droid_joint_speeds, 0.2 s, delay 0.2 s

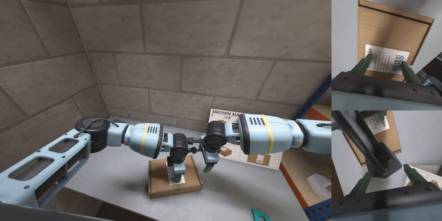R joints 100 33 -113 108 80 -67 -21, 418 -138 147, 10 2 -100, 98 14 10, 92. L joints 84 10 -103 93 75 -76 9, 377 -9 87, 1 0 -100, -97 -23 -1, 81. Torso joints 519. Base. Camera 95 10 660, 81 9 -58, 11 -99 0

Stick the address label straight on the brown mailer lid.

[0.01, 0.01, 0.00, 0.03, -0.01, 0.00, 0.03, 0.16, 0.05, 0.02, 0.04, 0.08, 0.04, -0.07, 0.05, 0.52, 0.001, 0.000, 0.000, 0.00]
